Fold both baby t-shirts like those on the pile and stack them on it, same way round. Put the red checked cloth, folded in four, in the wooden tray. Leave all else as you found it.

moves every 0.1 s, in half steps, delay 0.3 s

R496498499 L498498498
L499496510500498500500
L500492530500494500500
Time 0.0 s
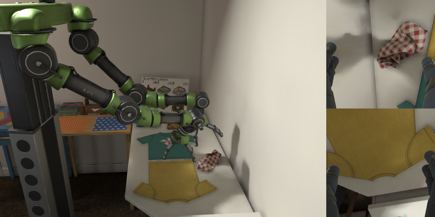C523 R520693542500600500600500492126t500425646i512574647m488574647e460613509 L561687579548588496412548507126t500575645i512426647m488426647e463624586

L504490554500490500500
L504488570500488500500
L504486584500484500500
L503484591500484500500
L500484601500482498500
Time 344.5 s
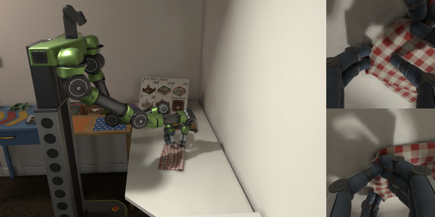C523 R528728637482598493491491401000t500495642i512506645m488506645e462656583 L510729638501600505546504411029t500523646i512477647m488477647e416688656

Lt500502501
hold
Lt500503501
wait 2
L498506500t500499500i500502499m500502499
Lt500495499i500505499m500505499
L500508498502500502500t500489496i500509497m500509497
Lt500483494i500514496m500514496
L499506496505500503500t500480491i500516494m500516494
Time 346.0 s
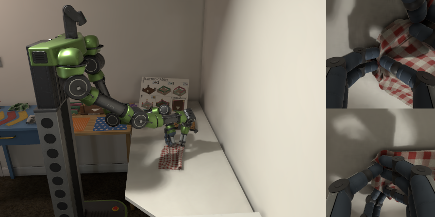C523 R528728637481598493491491401000t500495642i512506645m488506645e462656583 L510731638500600506546505411000t500507639i512491642m488490642e417688656

L499508496504500501500m500505499
L499508494t500496499
Li500504499m500504500
Lt500497500
L498508498
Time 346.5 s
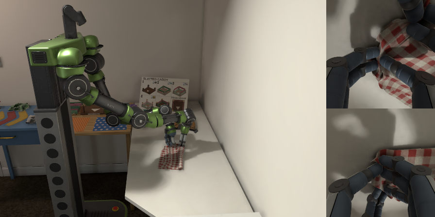C523 R528728637482598493491491401000t500495642i512506645m488506645e462655583 L510730638499600508545507411000t500507641i512491644m488490643e418688655

Lt500498500i500504499m500504500
Lt500499500i500503499m500503500
Lt500501501i500502500m500502501
hold
Lt500497499i500505498m500505499
L498508498502498502500t500494497i500507497m500507498
Lt500490496i500510496m500510497
L497506496t500487493i500513494m500513495
L497506496502500502500t500482490i500517492m500517493
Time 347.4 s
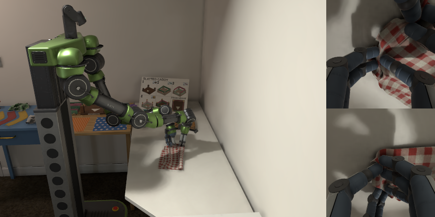C523 R528728637482598493491491401000t500495642i512506645m488506645e463655583 L511730637499600509545508411000t500507642i512490645m488490644e418688655

L497508496504500501500t500481489i500518492m500518492
hold
L497506496
hold
hold
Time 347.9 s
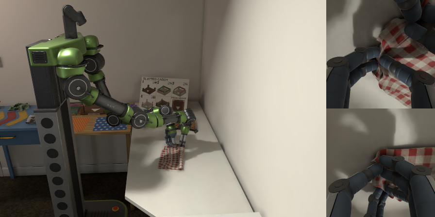C523 R528728637481598493491491401000t500495642i512506645m488506645e463655583 L511730637498599511546510412000t500507642i512491645m488490644e419687655

Rt500508497i500492497m500492497
Rt500511495i500490496m500490496
Rt500510496i500491496m500491496
Rt500508496i500492496m500492496
Rt500511494i500489495m500489495 L498506498502502502500
Rt500514493i500487494m500487494
Rt500516491i500485493m500485493
Rt500519489i500483491m500483491
R498496498t500521487i500481490m500481490 L497502496502500498500
R497488496 L495494495501502496500
R497482494 L491484493501502492500
R497478492t500516491i500485493m500485493 L491476493501502490500
R497476492500500498500t500511495i500490496m500490496 L489470495500502488500
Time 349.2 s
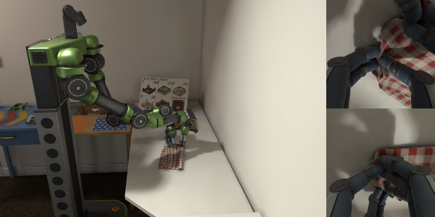C523 R528728637481598493491492401000t500495642i512506645m488505645e463656582 L511730637498599511546511412000t500507642i512491645m488490644e419687654

R497476492t500507497i500493497m500493497 L491470495498500488500t500480489
R497476492500500498500 L491472495498500488500
R497476492500500498500 L491472493498500488500i500517491
R497480492 L491476495498502488500
R497488494500500498500t500509496i500491496m500491496 Li500518491m500518491
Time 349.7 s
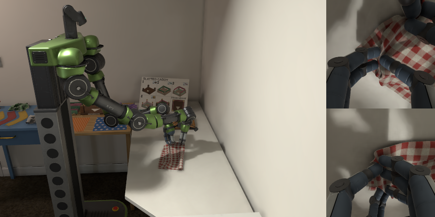C523 R528724636482598493491491401000t500495643i512506645m488505646e461658581 L510726636506599511546507411000t500507642i512492645m488491645e415689655

Rt500512494i500489495m500489495
Rt500515492i500487493m500487493
R500498498t500517490i500485492m500485492 L498498498
Rt500519489i500483491m500483491 Lt500480488
Rt500522487i500481490m500481490 L498500498
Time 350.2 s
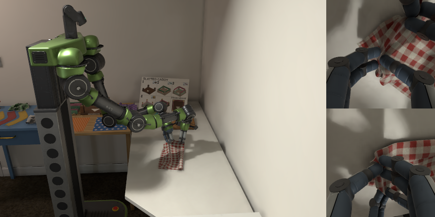C523 R528721635483598493491491401000t500495643i512506645m488505645e460660581 L509722635512599510546503411000t500507642i512492645m488491645e411689655

R500506502 L498506500
R501514504502500500500 L501512504498498502500
R501520506502500502500 L503518506
R501524506 L503520506
R501524506 L503520506498500502500
R499522506t500517490i500485492m500485492 L503518506496500503500t500482490i500516492m500517492
R499516504502500502500t500511494i500489495m500489495 Lt500486494i500512495m500513495
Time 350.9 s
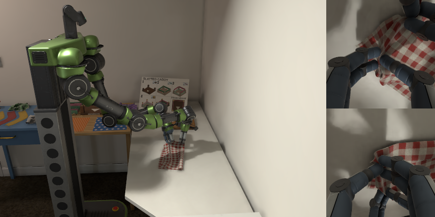C523 R528724636482598493491492401000t500496643i512505645m488505645e460659581 L509724636511599509546503411000t500507642i512492645m488491645e412689655

Rt500507497i500493497m500493497 Lt500488494i500510495m500511495
R498504500 L498496498498502500500t500493497i500507497m500507497
R498500500 L497494496498504502500t500503501i500498500m500499500
L497492496t500511503i500491501m500492501
R498500500 L497492496498504502500
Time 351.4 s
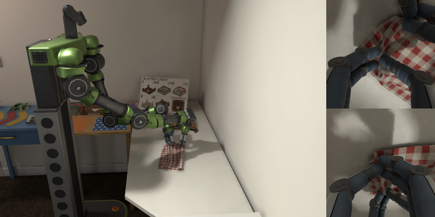C523 R529728637481598494491492401000t500495643i512505645m488505645e462656582 L510727637509599508546502411000t500507642i512492645m488491645e412689655

L498492498t500515502i500488501m500488501
L498492498500504500500t500506501i500495501m500495501
L497490496500504502500t500508500i500492500m500492500
R498500498502500502500 L495490497498506502500t500504500i500495500m500496500
L495488497499508504500t500507500i500493500m500493500
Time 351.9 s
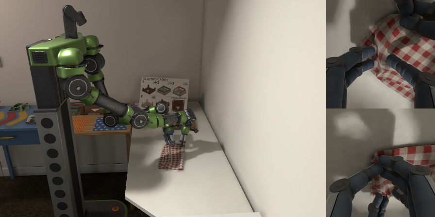C523 R529728637481598494491493401000t500495643i512506645m488505646e463656582 L510726636508599506544502410022t500520645i512482646m488481646e413689655

R498500498 L495488497499508504500t500504500i500496500m500496500
L493488497499508504500t500506500i500494500m500493500
R498500500 L493488497499506504500m500496500
L493488497499506504500t500506500i500493500m500494500
R498500500 L493488495501508504500t500504500i500496500
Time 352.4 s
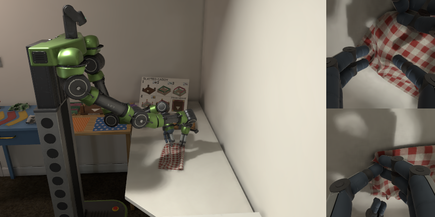C523 R529728637480598495491493401000t500495643i512506645m488505646e463655582 L509724636506600505540502408037t500528645i512474647m488474646e414689655

L493488495501508504500t500506500i500494500m500494500
R498502498 L493488495501508504500t500504500
hold
L498494498
R496500499500500502500t500509496i500491496m500491496
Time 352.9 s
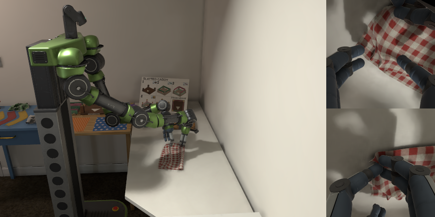C523 R529728638480598495491493401000t500495643i512506645m488505646e463654583 L508722635504600505535503406052t500535645i512467647m488467646e416688655

Rt500508497i500492497m500492497
hold
hold
hold
Rt500509496i500491496m500491496 L502504502500496498500t500498500i500502500m500501500
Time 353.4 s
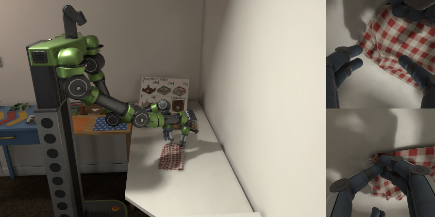C523 R529729638479598495491493401000t500495643i512506646m488505646e464654583 L508721635503600504533503406055t500537645i512465646m488465646e417688655

L505510503501492496500t500494499i500505500m500504500
L507516507503488493500t500497500i500502500m500502500
L509516507505486491500t500492499i500506499m500506499
L511516507505486491500t500498500i500502500m500501500
L509518507503486493500t500501500i500500501
L505518503501490496500t500503501i500498501
L502518502i500499500
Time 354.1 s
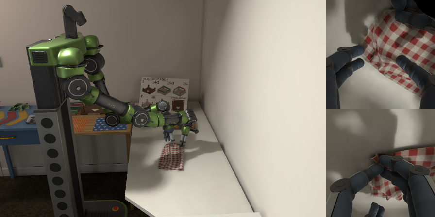C523 R529729638479598495491493401000t500495643i512506646m488505646e464654583 L509723636505600506538503408048t500532645i512468646m488467646e416688655

L500518500502498498500
L500518498
L498512498
hold
hold
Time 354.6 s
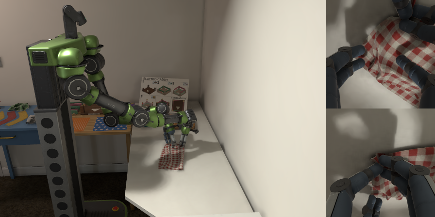C523 R529729638479598495491493401000t500495643i512506646m488505646e464654583 L511727637508599508544503410048t500533646i512468647m488468646e414689655

hold
hold
L500502500
L500506500
L500508500
L498510500
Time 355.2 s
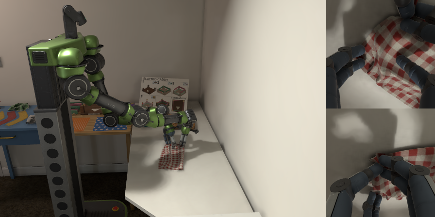C523 R529729638479598495491493401000t500495643i512506646m488505646e464654583 L511729637508599508544504410048t500533646i512468647m488468646e413689655

L498510500
hold
Lt500501500
hold
L498508500t500496500i500503500m500503500
Lt500491498i500507498m500507499
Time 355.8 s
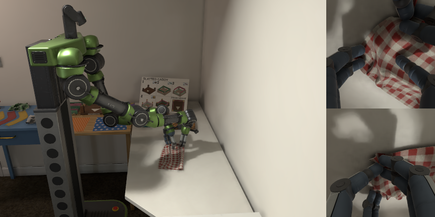C523 R529729638479598495491493401000t500495643i512506646m488505646e464653583 L511729637509599507544502410047t500532645i512468647m488468646e413689655

Lt500483496i500513497m500513498
L498508498t500476492i500519495m500519495
L500506498502500502500t500482494
L499504496502500502500t500491498i500509499m500509499
L499502496t500501503i500502502m500502502
L499502496502500502500t500504504i500499502m500499503
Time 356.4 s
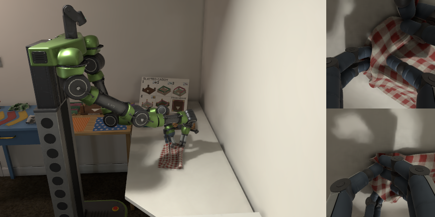C523 R529729638479598495491493401000t500495643i512506646m488505646e464653583 L511730637508599508544504410014t500513640i512483643m488482643e413689655

L499506496t500506504i500496502m500496503
Lt500509503i500493502m500494503
L499508496502498500500t500511504i500491503m500492504
Li500495502m500493503
L500508498504500501500t500510504m500493503
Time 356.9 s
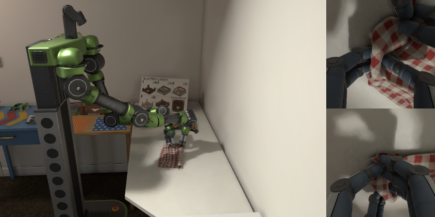C523 R529729638479598495491493401000t500495643i512506646m488505646e464654583 L511730636507599509544505410008t500512642i512486644m488486643e415689655

L498510498t500507503m500495502
L498510498t500502501i500503499m500500501
L498510498t500496499i500506498m500505499
L498508498502498502500t500490496i500511496m500510497
L498508498t500486494i500513495m500513495
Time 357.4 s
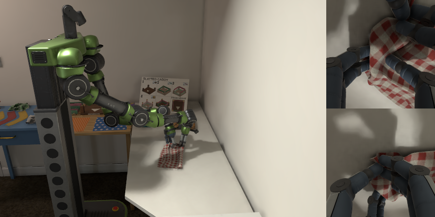C523 R529729638479598495491493401000t500495643i512506646m488505646e464653583 L512730636507599511544506411018t500516643i512480646m488482646e415688655

Lt500489496i500510497m500510497
Lt500495499i500505499m500505500
Lt500500502i500501501m500501502
Lt500502502i500499501m500500502
L498504498t500503502i500498501m500498502
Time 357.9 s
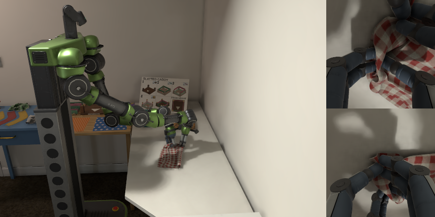C523 R529729638479598495491493401000t500495643i512506646m488505646e464654583 L512731636506599512545508411000t500506640i512491643m488491642e415688654

Lt500504502i500498501m500498502
Li500498501
L498506498t500505503i500498502m500496503
L498508498502500502500i500498501m500496502
L498508498t500498500i500503500m500501501
L498508498t500490495i500510496m500507497
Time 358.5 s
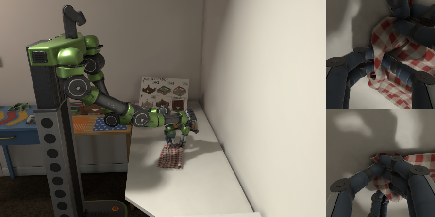C523 R529729638479598495491493401000t500495643i512506646m488505646e464653583 L512730635507599512545508411002t500509642i512489645m488491644e416688654

L498508498502500502500t500483491i500516493m500514494
L499506496502500502500t500481489i500517492m500516493
L499506496504500501500t500481489
Lm500515494
Rt500510495i500490495m500490495 Li500516492
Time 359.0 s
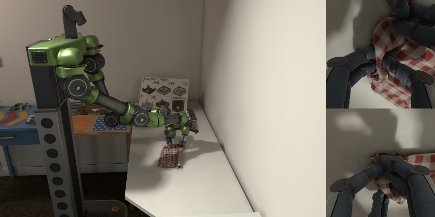C523 R529729638479598495491494401000t500495643i512506646m488505646e464653583 L512730635506599513545509411000t500506641i512492644m488492643e416688654

Rt500513493i500488494m500488494
Rt500515491i500486493m500486493
Rt500518490i500484492m500484492 L498506498
Rt500520487i500482490m500482490
Rt500522486i500480489m500480489
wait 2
R498496498502502498500 L498502498498502498500
R497492496506502497500 L498498498495504495500
R497490494510504497500 L498492498491506493500
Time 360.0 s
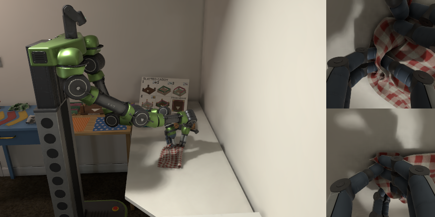C523 R529729637479598496491494401000t500496643i512505645m488505646e464653583 L512730635506599514545510411000t500505641i512492644m488493643e416688654

R497486492510504499500t500517490i500484492m500484492 L496488499491506491500
R497484492508502499500t500512494i500488495m500488495 L495484497493504493500m500515493
R497482492506502499500t500508496i500492496m500491496 L495482497
R497480492506500499500 L497480494499502496500
R497480490506502499500 L499478494499500496500
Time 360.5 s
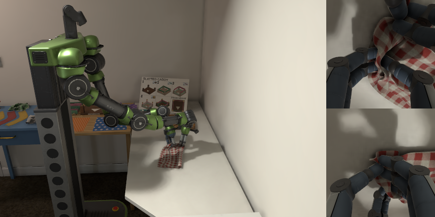C523 R529727637480598501489499401000t500496643i512505646m488505646e462657580 L512729635510599509543504410000t500505641i512493644m488494644e415689655

R496478488 L499476490499500496500
R496476488504500501500 L497474490
R496472488504500501500 L496472488499500496500
R496472486504500501500 L496472488
R497478490 L497480490
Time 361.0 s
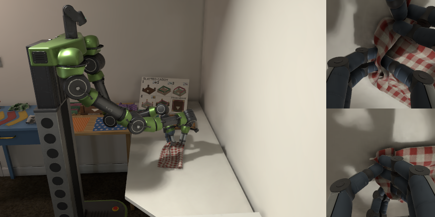C523 R528723636480598505488502401000t500495643i512505646m488505646e460661578 L512725634513599508543502410000t500505641i512493644m488494644e413689655

hold
R497494496502500500500
R498498498
hold
hold
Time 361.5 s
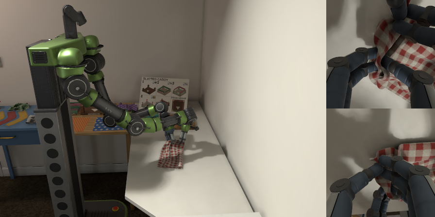C523 R528719634479598507488504401000t500495643i512505646m488505646e459663576 L512721632514599508543501410000t500505641i512493644m488494644e413689654

hold
hold
R498498500
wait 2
R498488486502502500500 L496488488504500499500
R496478470506502501500 L495478477504498499500
R494470456508502501500 L495470466506498497500
R491470453510502501500 L493470463506496497500
R491472453510502501500 L493474465506496499500
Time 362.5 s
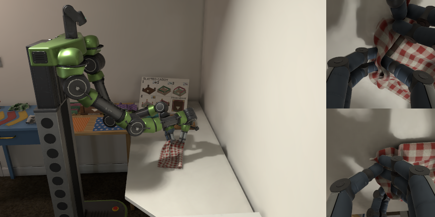C523 R528719634480598508488505401000t500495643i512505646m488505646e459663576 L512721632514599508543501410000t500505641i512493644m488494644e413689654

R492478455510502503500 L491478465506496499500
R492480457512502500500 L493482467506496499500
R490486457512502500500 L491486467506498499500
R490488457512502498500i500491496 L492488469506498499500
R490490457512502500500 L492490469506498499500
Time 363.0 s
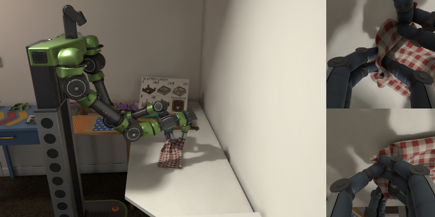C523 R527714625479597514486512402000t500495643i512506646m488505646e455668569 L511716625515598512545504411000t500505641i512493644m488494644e415688652

R490492459512502498500 L492490471506498499500
R491494463512502498500 L492494471506496501500
R491496465510502499500 L492496473
R491500467510502501500 L492500473504498499500
R494504469508502501500 L492502475504498497500
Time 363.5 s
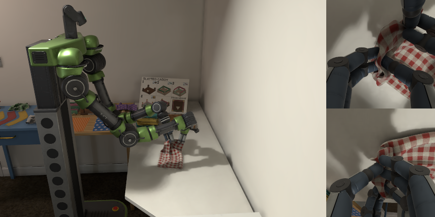C523 R526711617480595523485520403000t500495643i512506646m488505646e452673563 L509714619515597517546508412000t500505641i512493644m488494644e415688649

R494508471508500501500 L493506477504498497500
R494512471506500501500 L495508479504498497500
R494514473508502501500 L495512479504498497500
R494518475 L495514480506498497500
R495518477506502499500 L495514480
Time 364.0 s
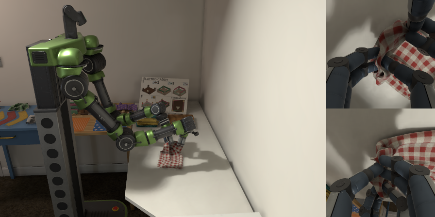C523 R524712610481594530484527405000t500495643i512506646m488505646e449676558 L508714614515597520548511413000t500505641i512493644m488494644e416688647

R494514485 L496510486504498499500
R495508493504500499500
hold
hold
hold
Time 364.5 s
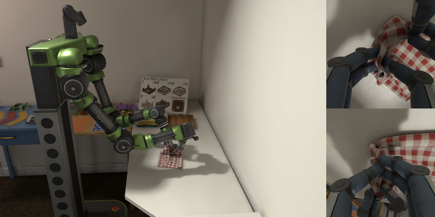C523 R524715605481592534483531406000t500495643i512506646m488505646e446677555 L508716610516596524549513414000t500505641i512493644m488494644e415688646

hold
hold
hold
L498500502
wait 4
R498500488502500500500 L495500491
R497500476 L493502481502498500500
